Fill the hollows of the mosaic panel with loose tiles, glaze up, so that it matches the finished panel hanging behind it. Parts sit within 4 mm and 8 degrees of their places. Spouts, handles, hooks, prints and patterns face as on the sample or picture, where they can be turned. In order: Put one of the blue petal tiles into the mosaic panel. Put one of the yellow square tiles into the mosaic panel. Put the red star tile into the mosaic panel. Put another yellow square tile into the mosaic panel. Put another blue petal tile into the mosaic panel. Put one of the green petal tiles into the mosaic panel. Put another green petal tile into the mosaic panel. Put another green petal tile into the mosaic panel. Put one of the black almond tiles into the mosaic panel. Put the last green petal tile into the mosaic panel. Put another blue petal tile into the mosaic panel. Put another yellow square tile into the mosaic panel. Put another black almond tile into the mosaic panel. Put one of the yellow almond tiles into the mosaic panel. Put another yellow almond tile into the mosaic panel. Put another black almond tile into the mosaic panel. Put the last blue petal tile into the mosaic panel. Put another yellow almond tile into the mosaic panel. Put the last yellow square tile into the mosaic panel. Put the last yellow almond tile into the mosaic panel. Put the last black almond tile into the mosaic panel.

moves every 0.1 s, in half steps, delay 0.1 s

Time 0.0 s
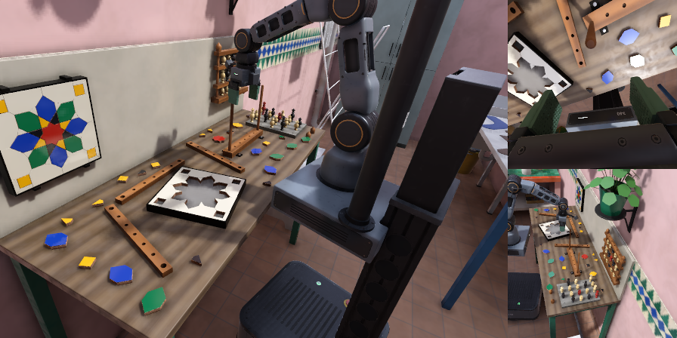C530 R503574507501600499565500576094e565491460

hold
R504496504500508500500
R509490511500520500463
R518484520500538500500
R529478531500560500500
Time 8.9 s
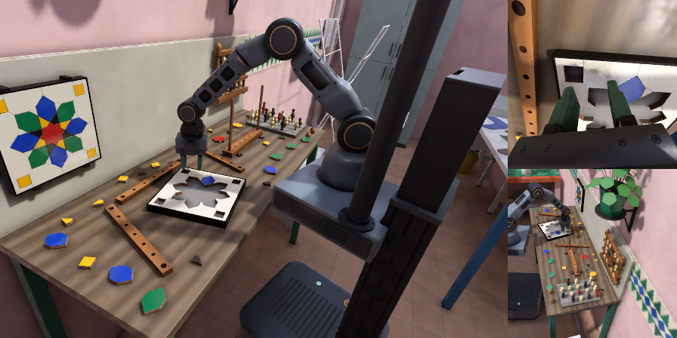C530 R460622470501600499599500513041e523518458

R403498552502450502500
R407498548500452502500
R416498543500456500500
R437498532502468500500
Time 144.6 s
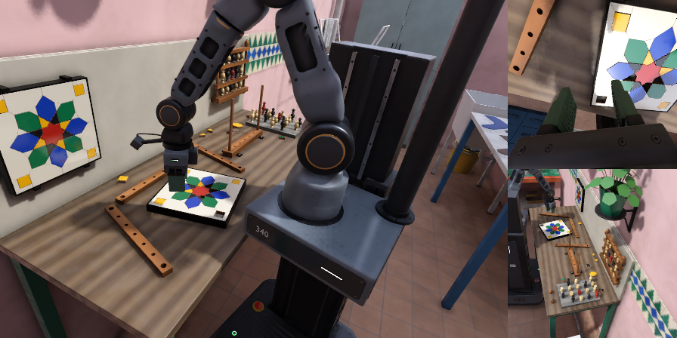C530 R466603412500600500490500599050e514485402

R501496494
R500500500500500500500
R500500500
hold
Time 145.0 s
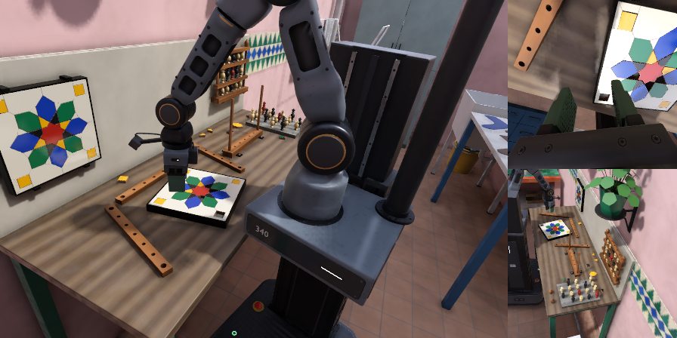C530 R466602410500600500488500599050e515484400

hold
hold
B497500500
B490500501
B479500503
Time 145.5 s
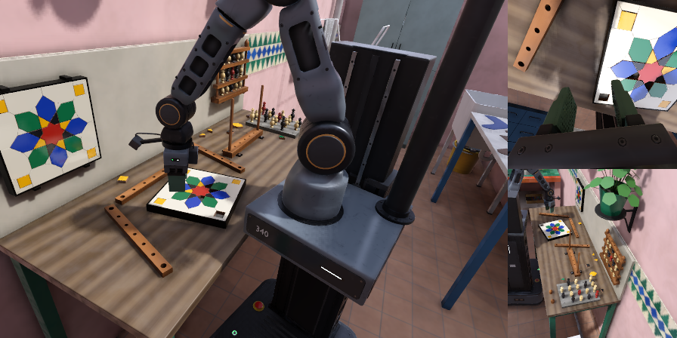C530 R467602411500600500489500599050e516484401

B467500508
B457499513
B449498515
B443498514
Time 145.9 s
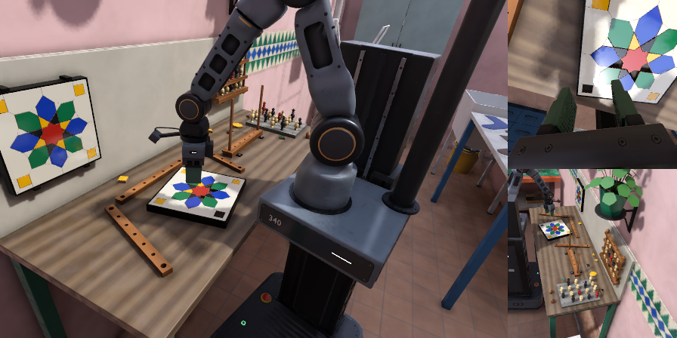C530 R477602423500600500489500599050e524484411

B438498512
B434498511
B433497511
B435497510
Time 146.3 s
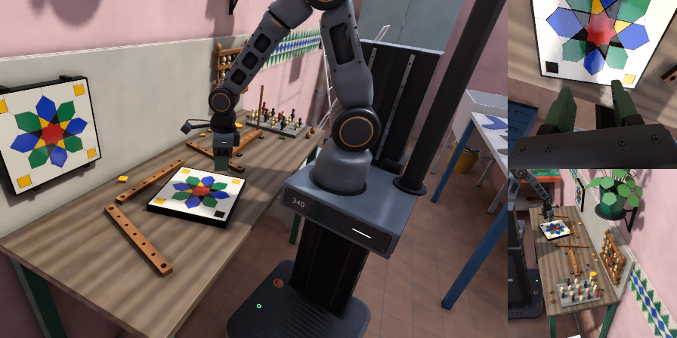C530 R493602442500600500486500599050e540484431

B438498507
B443498503
B450498503
B459498503
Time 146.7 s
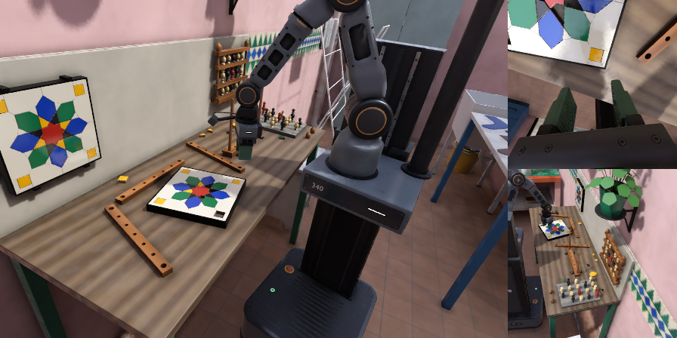C530 R509602461500600500483500599050e556484452

B468498500
B479498498
B490498497
B498498494
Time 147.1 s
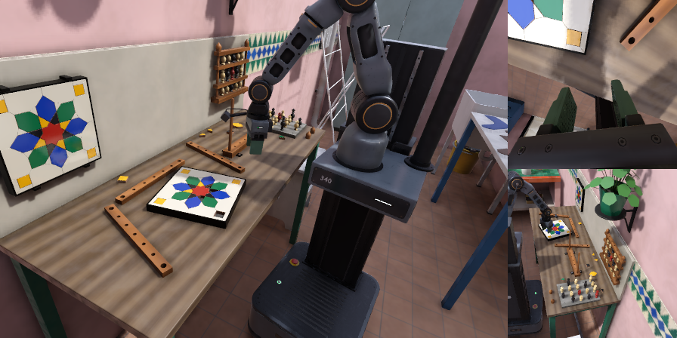C530 R516602471500600500483500599050e565484464

B501498491
B501498485
B500499478
B500498469
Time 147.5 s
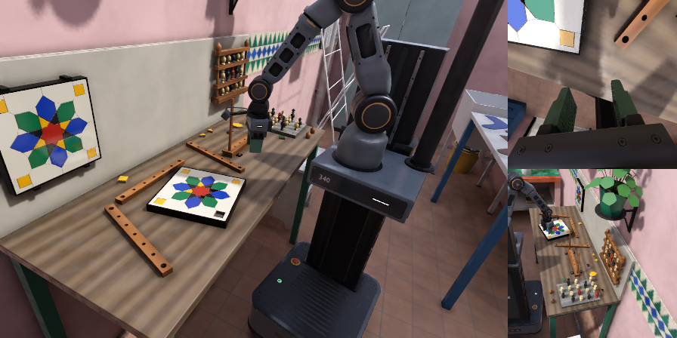C530 R516602474500600500486500599050e565484464

R500500502 B500498461
B500498455
B500498449
B500498443
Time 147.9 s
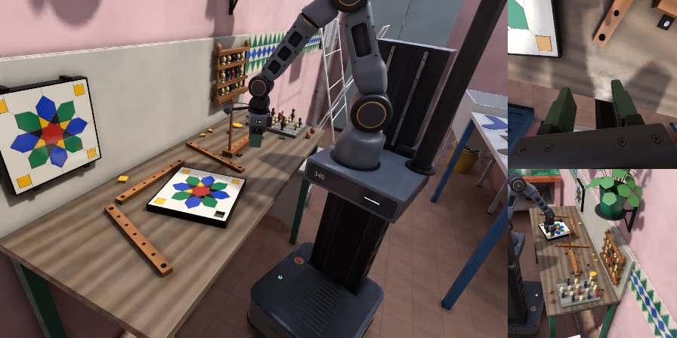C530 R517602487500600500501500600050e564484471

B499498438
B499498433
B499498428
R500500500 B500498424
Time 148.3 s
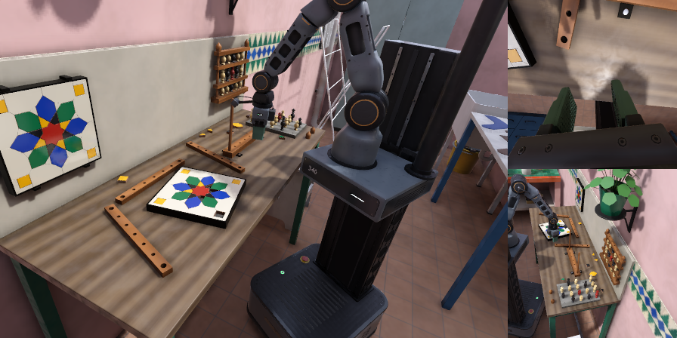C530 R521602502500600500518500598050e565484477

B500498421
B499498419
B499498418
B499498415
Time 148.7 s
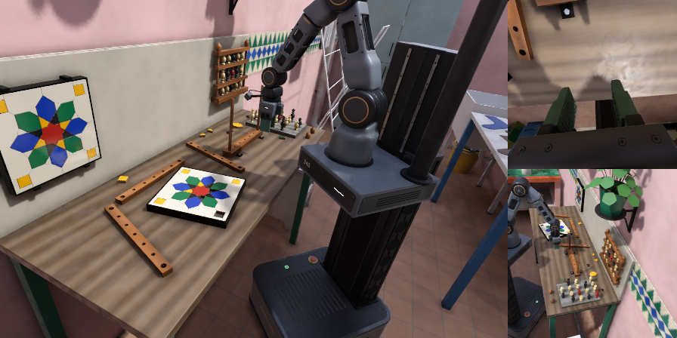C530 R530602521500600500540500591050e567484486

R500500500 B499498415
B499498416
B499498416
B499498418
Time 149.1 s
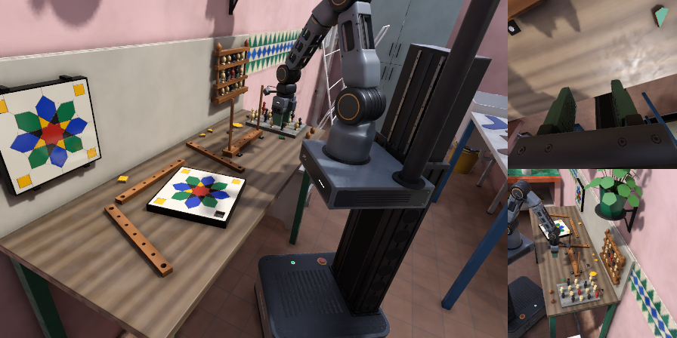C530 R548602540500600500565500576050e573484497

B499498421
B499498425
B498498428
B497498432
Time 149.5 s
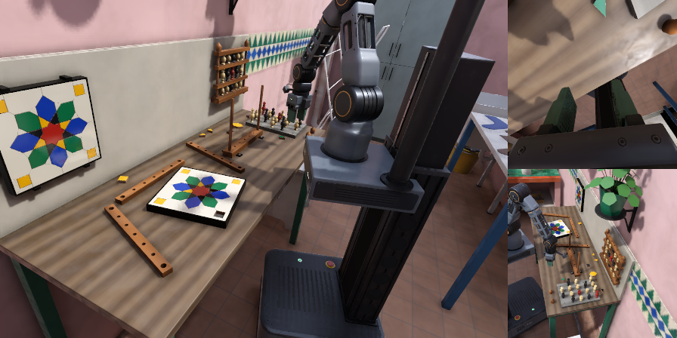C530 R562602550500600500579500561050e578484502

B497497436
B498497441
B498497447
B498497454
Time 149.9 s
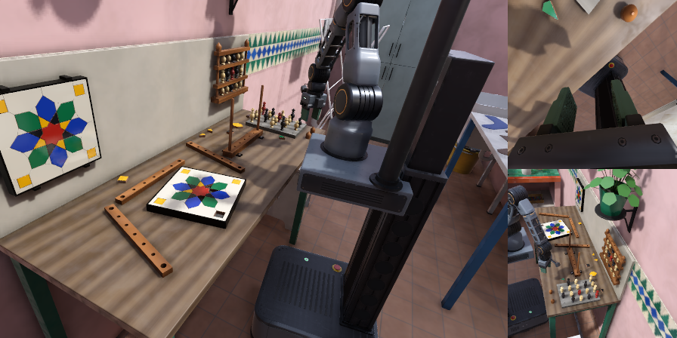C530 R580602557500600500590500544050e586484508

B498497460
B499497467
R498500500 B499497475
B499497482
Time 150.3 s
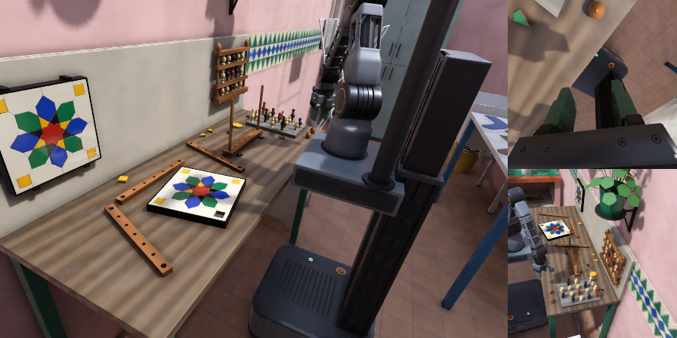C530 R588602559500600500594500535050e590484509

R498500500 B499497490
B501497496
B510497500
B526497501
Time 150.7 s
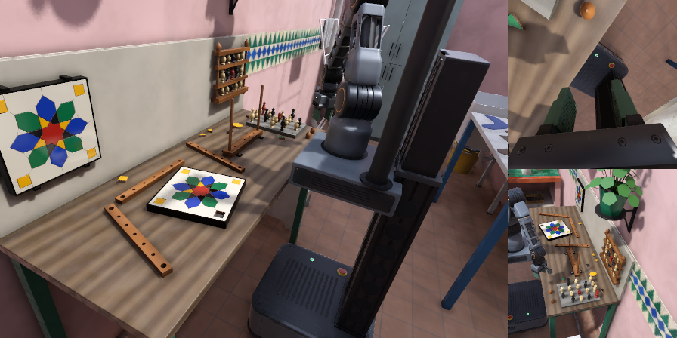C530 R590602560500600500595500531050e590484511

B541498508
B550499516
B553499515
B551500513
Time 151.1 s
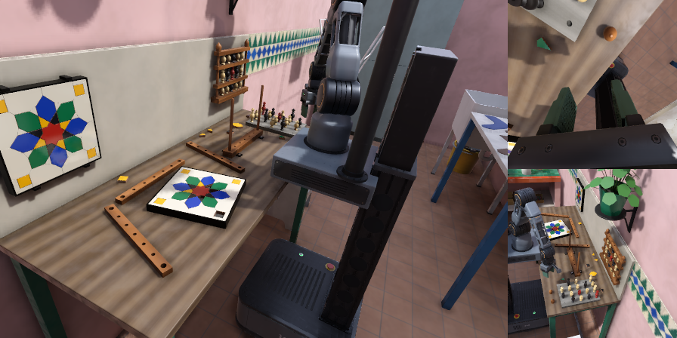C530 R573602570500600500595500531050e573484520

B543500512
B530500511
B513500510
hold
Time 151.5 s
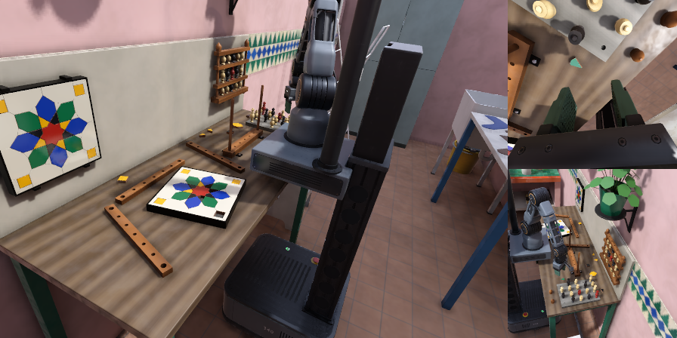C530 R560603576500600500595500532050e561484526

hold
hold
hold
hold
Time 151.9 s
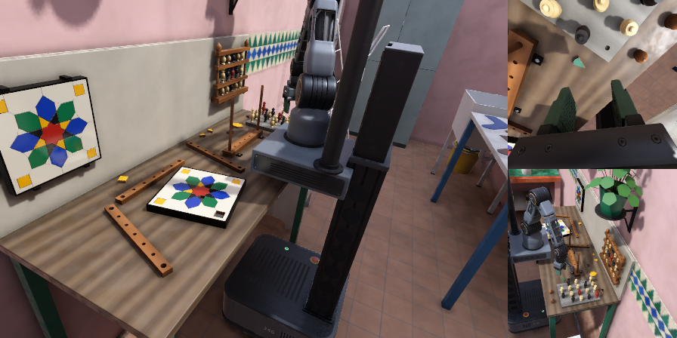C530 R559602576500600500594500533050e560484526

hold
hold
hold
R487494493
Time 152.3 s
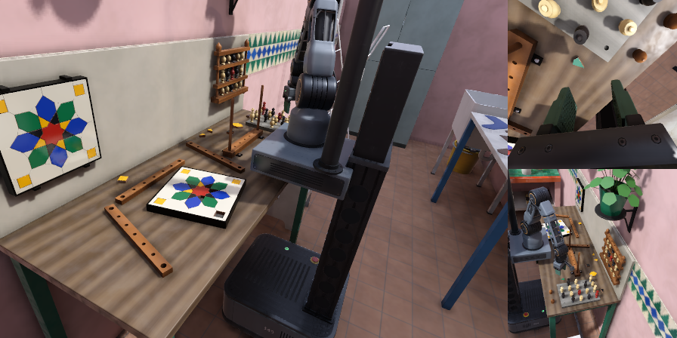C530 R559602576500600500595500533050e560484526

R469484485500500502460
R446472471500500504460
R427464463497500506460
R411460458497500510500
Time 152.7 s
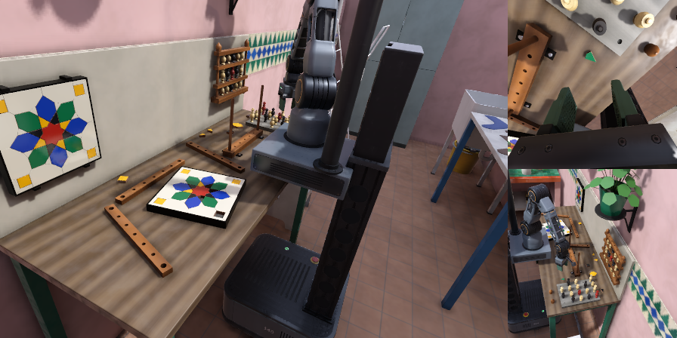C530 R549597570498600499595502533050e557481518

R402460455495500514500
R397468457492500517460
R393480460492500521466
R392490468492500523500
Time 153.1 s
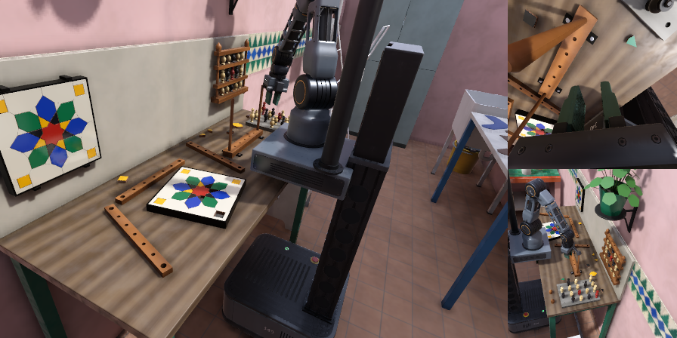C530 R530591562489599496594512532021e555479510

R394498472492500525500
R397520481492500525500
R401542489494500524500
R402554495494500522500
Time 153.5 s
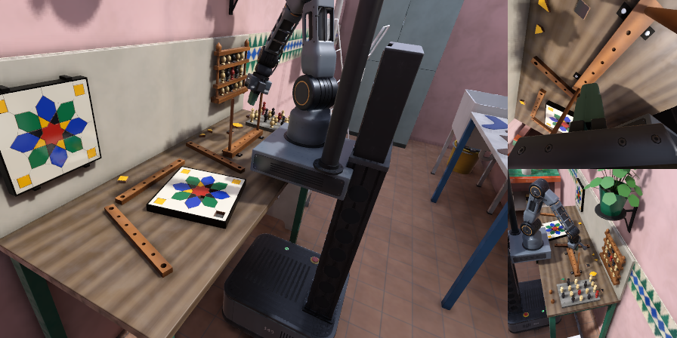C530 R506594556470595490590531531000e548482515

R402558499494500522500
R403560505494500522500
R403560509494502520500
R400560513494502518500
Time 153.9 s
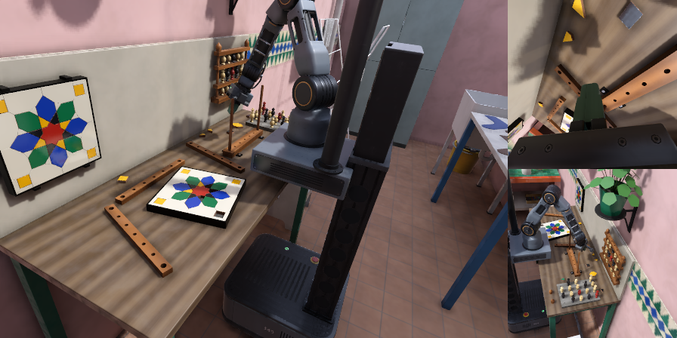C530 R485607556457589486585545528000e534491528

R400562517495500514500
R408558520497500510500
R418552519499500508500
R439540513
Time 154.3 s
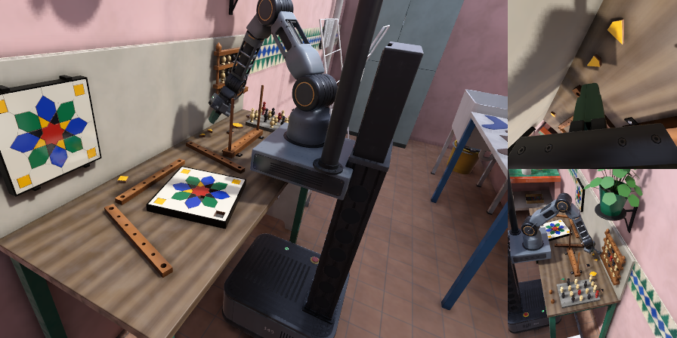C530 R467618559451586483581551527000e523501535

R459526510
R479512506500500502500
R494504503
hold
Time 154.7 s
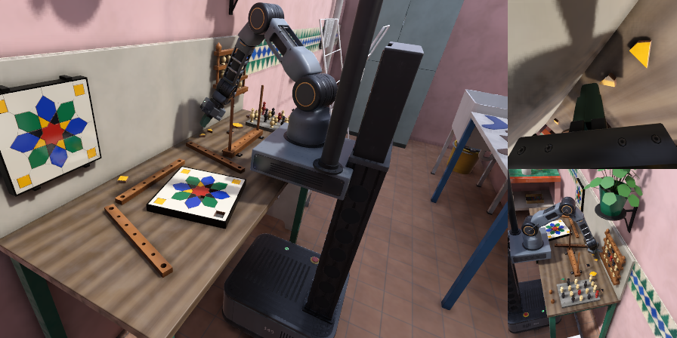C530 R459622561450585483581553527000e516508537

hold
R496514496500510500500
R493528489500520500500
R493538489500518500500
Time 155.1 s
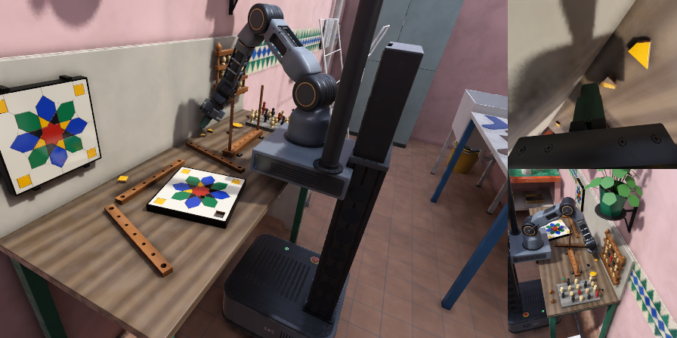C530 R459625560449585487582553521000e515510537

R495540491500512500500
R498532498
R500522498500502500500
R506510497
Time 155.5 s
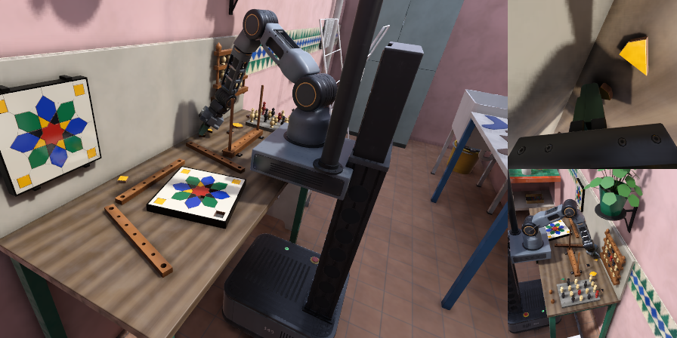C530 R458631559448585489583553517000e512514538

R510510495
R517510491
R523510488500500498500
R521512488
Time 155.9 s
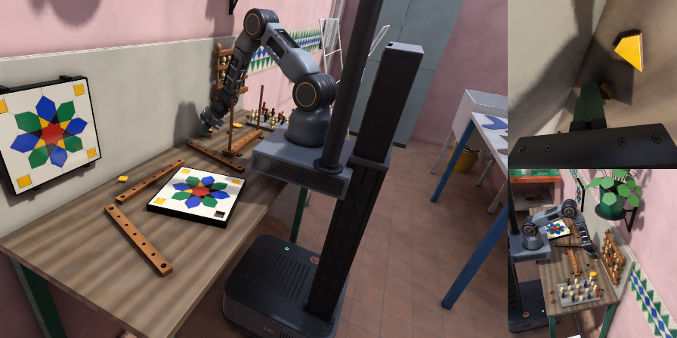C530 R460631558447584490583554516000e512513538

R519512490
hold
hold
hold
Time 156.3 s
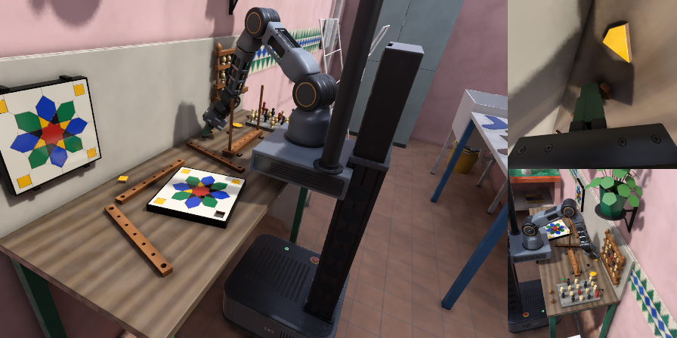C530 R462631557447584490582554516000e513512538

R507496495498502496500
R507482495497504492534
R504474498495510486500
R504476498492520477500
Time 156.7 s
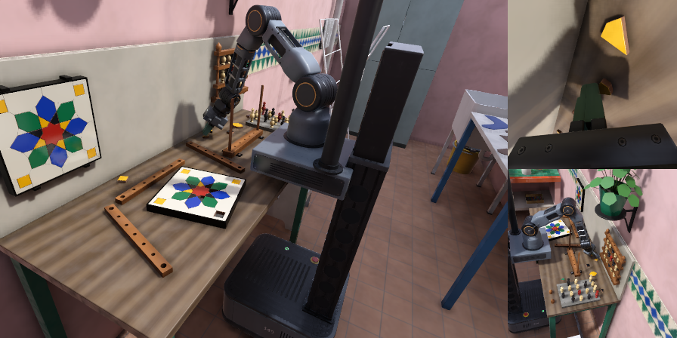C530 R463629556450586490585551514000e514510537

R504484498492526473500
R504490498493528471500
R506492499493530471500
R508492499495530471500
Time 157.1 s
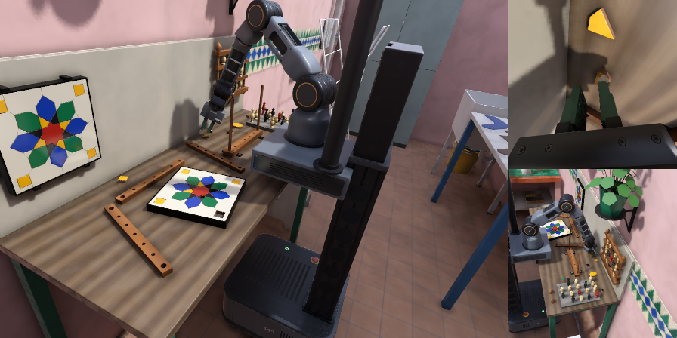C530 R464626556469595494595531491029e514506531

R508492499497532472500
R508492497499534470500
R506490499501534468500
R506490499501532472500
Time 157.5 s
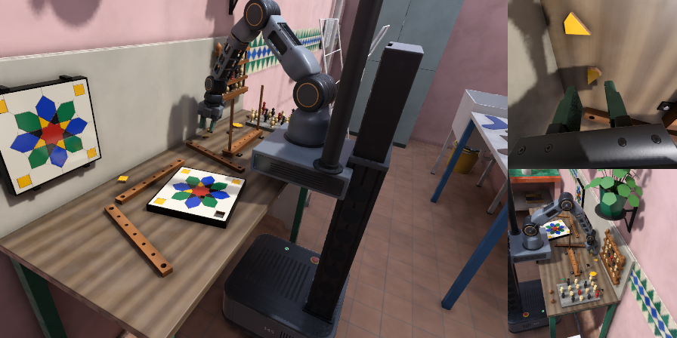C530 R466624555487599497595512471034e512505529

R506494501502526478500
R506496501501516486500
hold
hold
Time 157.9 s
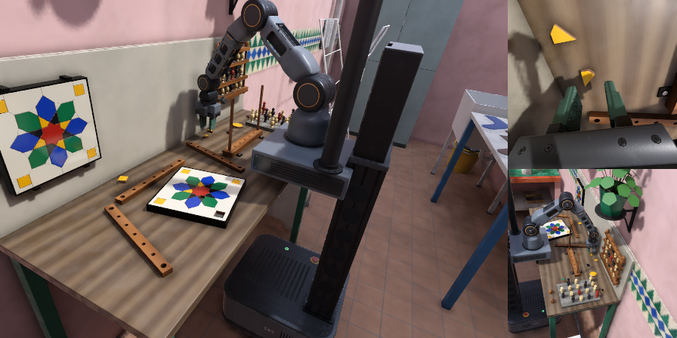C530 R467622556500600500590499457034e510506527

hold
R496520504
R493538505
R495540506
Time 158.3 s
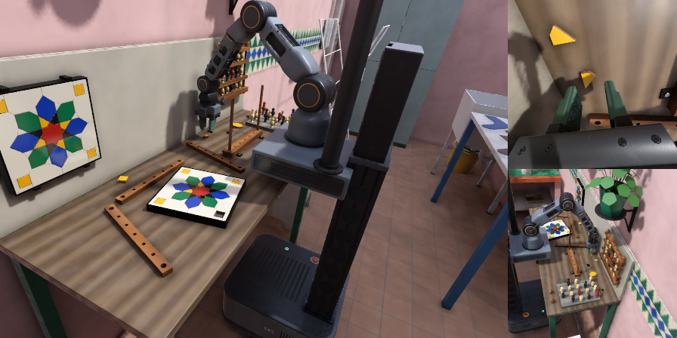C530 R466625556500600499590499457034e509507527

R498530502
R500526500
R500524500500500500466
R500518500
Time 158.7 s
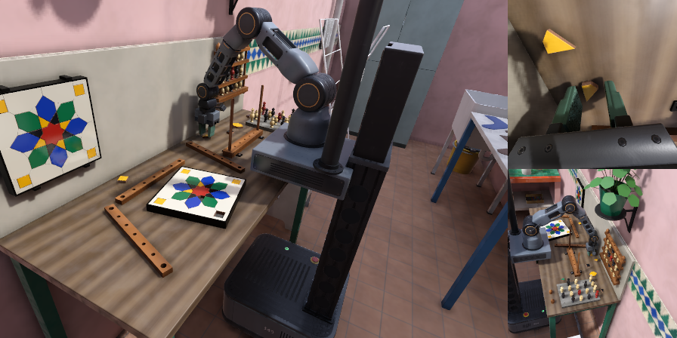C530 R466632556501600499590499457034e506512529

R498508500
R500504500
hold
hold
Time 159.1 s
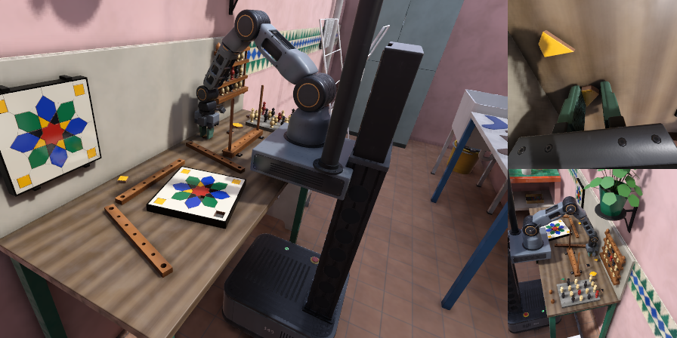C530 R466634556500600499590499457020e505514530

hold
hold
hold
R501486488500498500500
R503474472500494500500
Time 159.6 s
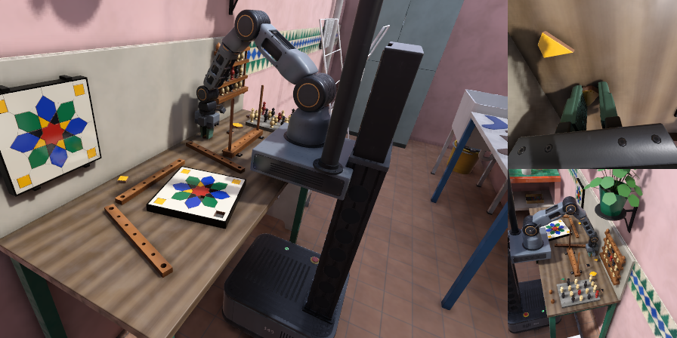C530 R466634556501600499590499457020e505514530

R503468442502486500500
R506470412500480500500
R508472392500476500500
R511478382500472500500
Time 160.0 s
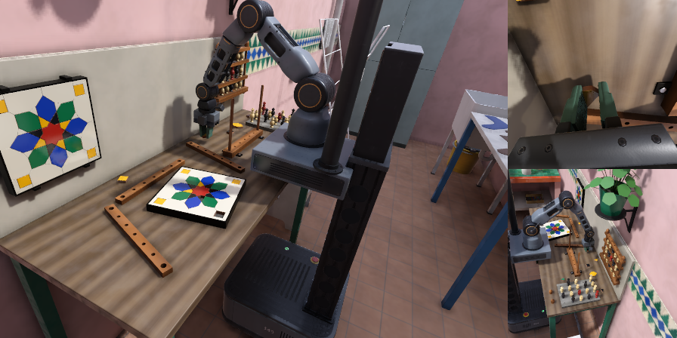C530 R467627542500600500595500468020e507507523

R511486378498472500500
R509494376498472500500
R509498376498472500500
R509500376498470500500
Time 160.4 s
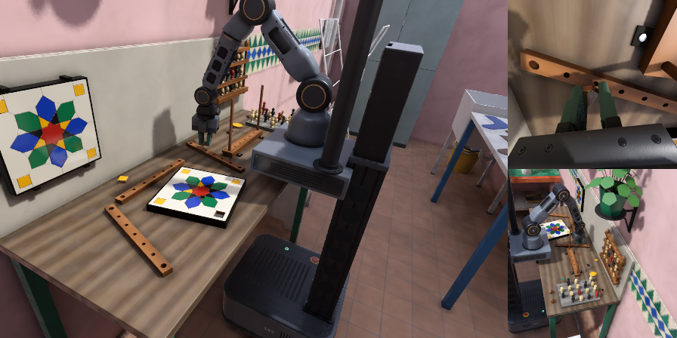C530 R470624512500600500600500491020e507499504

R511500376500470500500
R511500375500472500500
R509500374498472500500
R509500374498472500500
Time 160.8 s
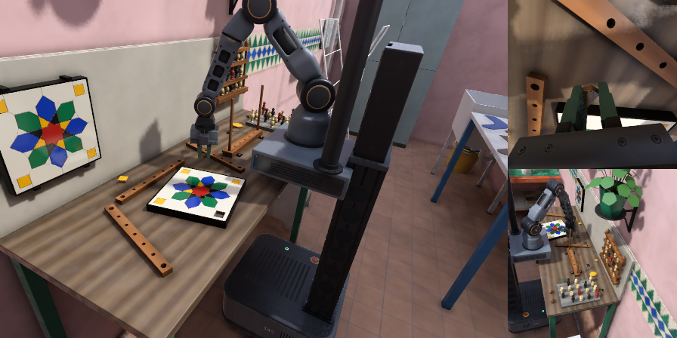C530 R472624489500600501599500510020e508498492

R509500376498470500500
R509502374498470500500
R511502375498472500500
R511500376498472500500
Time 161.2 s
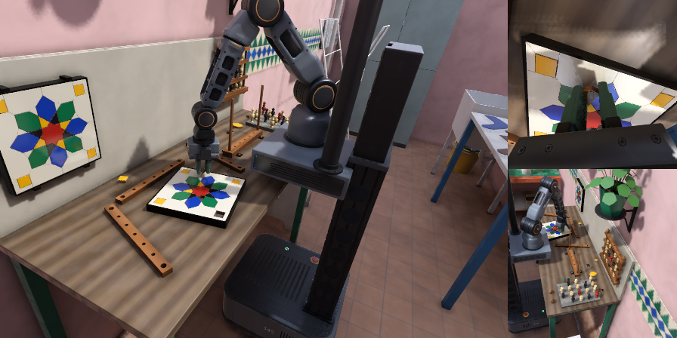C530 R475624463500600501595500532020e510498477

R511500382498472500500
R507502394500476500500
R505508422500482500500
R504514450498488500500
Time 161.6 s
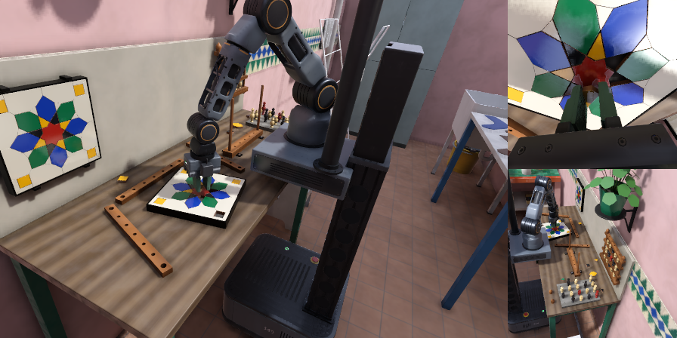C530 R477625438500600501587500550020e513502461

R502510476
hold
hold
hold
hold
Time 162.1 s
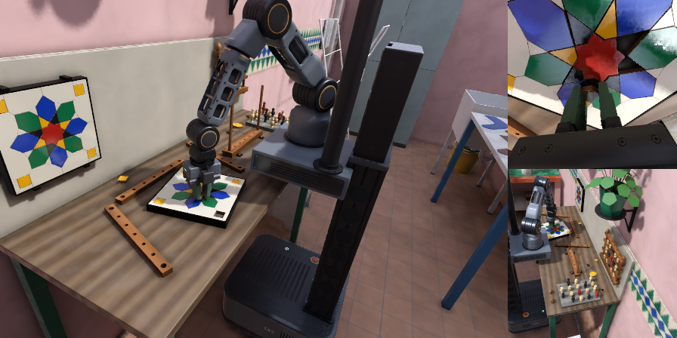C530 R478626435500600500585500552020e513503460

hold
R498498500
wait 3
R504502504500498500500
R507504509500496500500
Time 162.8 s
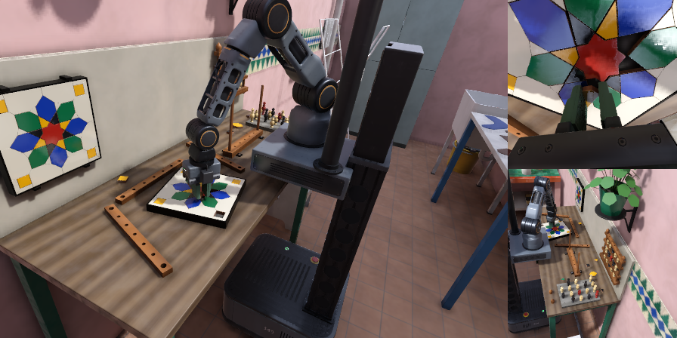C530 R477626435500600500585500552020e513503460

R505506507
R502508502
R500510500
R500510500
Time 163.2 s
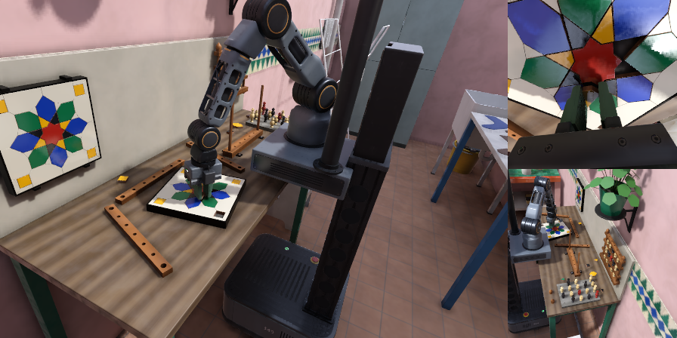C530 R478627436500600500585500553020e512504460

R500508502
hold
R500502500
hold
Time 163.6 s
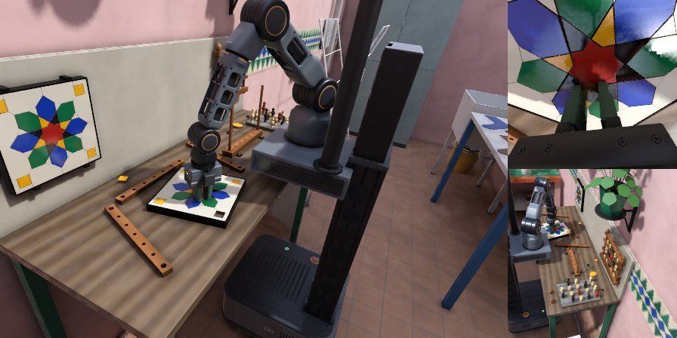C530 R478629436500600500585500553020e512505459

hold
hold
R500500500500500500510
R500500500500500500508
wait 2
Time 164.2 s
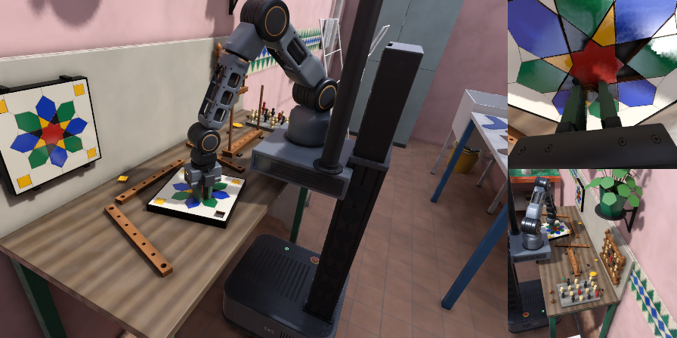C530 R478629436500600500585500553027e511505459

hold
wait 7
R492486503502494500500
R481472506506486503473
R461468513511472507500
